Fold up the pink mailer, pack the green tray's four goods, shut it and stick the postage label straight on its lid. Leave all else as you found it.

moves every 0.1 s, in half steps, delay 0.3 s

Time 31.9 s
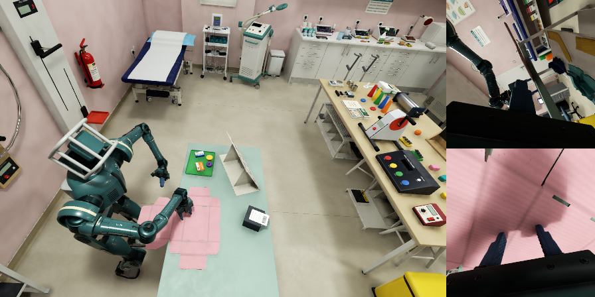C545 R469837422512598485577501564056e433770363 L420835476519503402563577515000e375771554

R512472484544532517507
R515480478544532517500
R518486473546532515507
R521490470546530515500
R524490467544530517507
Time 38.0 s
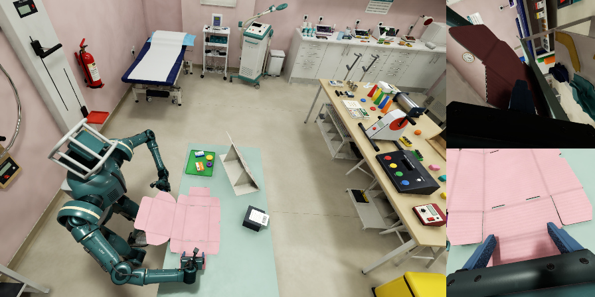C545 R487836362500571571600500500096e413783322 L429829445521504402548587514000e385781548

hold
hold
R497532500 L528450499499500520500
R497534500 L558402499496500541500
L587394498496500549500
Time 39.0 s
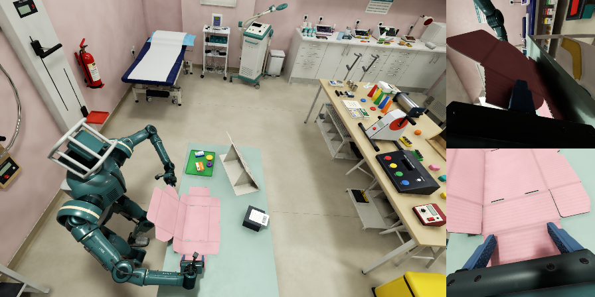C545 R487837360500569573600500500096e414783323 L444809445518507402518598511000e392770549

L611528497510486505500
L595542498511482503500
L578550500512480505500
L559552500514482504500
L541542501512484505500
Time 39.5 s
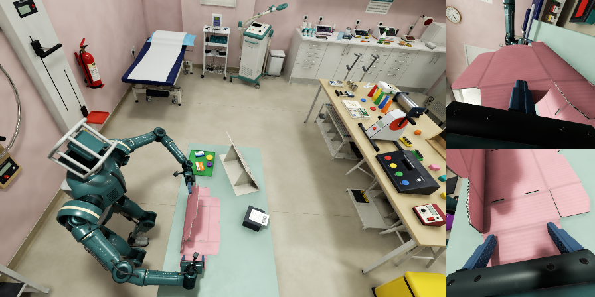C545 R487837360500569573600500500096e414783323 L477806445522513403497599513000e410768539

L524528500510488505500
L497500500500500500500
L470470500490512495500
L435450499485522495500
L407442498483524496500e461478540
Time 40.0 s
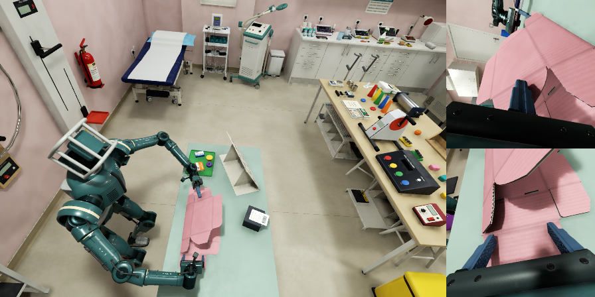C545 R487837360500569573600500500096e414783323 L491816445534523409491597522000e416771533

L388454498486520496500
L380474498490514495500
L371500497495508486500
L375520502501506475500
L405526526503504476500
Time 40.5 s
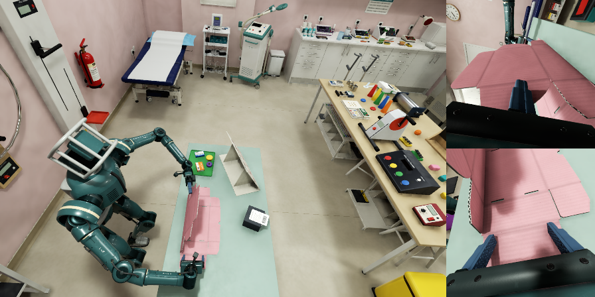C545 R487837360500569573600500500096e414783323 L472805445521511403498599511000e407768541

L442524555502502485500
L473516578
L493508582
L503502554
hold
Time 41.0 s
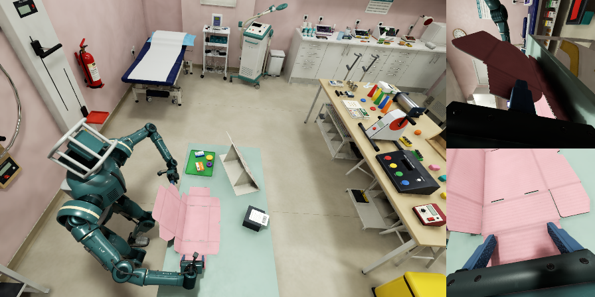C545 R487837360500569573600500500096e414783323 L444809451519508402515598511000e388767551

hold
hold
L503502497500500500500
hold
R497522500 L523504498505492509500
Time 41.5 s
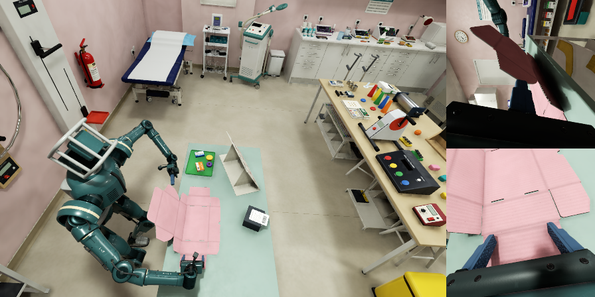C545 R487837360500569573600500500096e414783323 L443809463518508402515598511000e383764554

R500502500 L558506499514480525500
R500490503493508504503 L584508497523470538500
R501486507490522509500 L594510499529464544500e539472492
R498488510487528512494 L589510503527462543500
R498494510488528511500 L582508504523466538500
R500494508490526509497 L575508503522468537500
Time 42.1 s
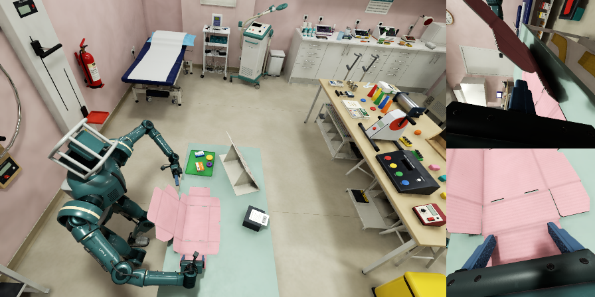C545 R487836360501571571600501498099e413782321 L453810462528521406498598521000e385763553

R498494507488528511500 L572508497523468538500e583418455
R500494506488528511500 L570510491525468540500e593400436
R498494507489528512500 L562512485523468538500
R498496507491524511500 L548514478524468535500e585396397
R498494507491524508497 L537514472522470534500e571420396
